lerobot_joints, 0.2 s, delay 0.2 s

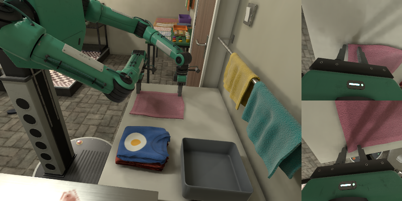R joints 52 -13 -89 77 52 -96 89, 396 213 15, -1 -9 -100, 1 -100 9, 36. L joints 64 36 -85 79 75 -72 44, 646 219 15, 1 -9 -100, 1 -100 9, 36. Torso joints 685. Base. Camera 561 -734 571, -8 83 -55, 99 11 3
{"right_j1.pos": 52.4, "right_j2.pos": -13.0, "right_j3.pos": -89.1, "right_j4.pos": 77.2, "right_j5.pos": 52.3, "right_j6.pos": -95.9, "right_j7.pos": 89.2, "right_grip.pos": 33, "left_j1.pos": 64.3, "left_j2.pos": 36.3, "left_j3.pos": -85.4, "left_j4.pos": 79.0, "left_j5.pos": 74.8, "left_j6.pos": -71.9, "left_j7.pos": 43.6, "left_grip.pos": 32, "t1.pos": 685.4, "forward.pos": 0.0, "left.pos": 0.0, "turn_left.pos": 0.0}

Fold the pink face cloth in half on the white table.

{"right_j1.pos": 52.3, "right_j2.pos": -12.8, "right_j3.pos": -89.3, "right_j4.pos": 77.1, "right_j5.pos": 52.2, "right_j6.pos": -95.5, "right_j7.pos": 89.1, "right_grip.pos": 28, "left_j1.pos": 64.2, "left_j2.pos": 36.0, "left_j3.pos": -85.4, "left_j4.pos": 78.6, "left_j5.pos": 74.7, "left_j6.pos": -71.8, "left_j7.pos": 43.6, "left_grip.pos": 28, "t1.pos": 685.1, "forward.pos": -0.2, "left.pos": 0.0, "turn_left.pos": 0.0}
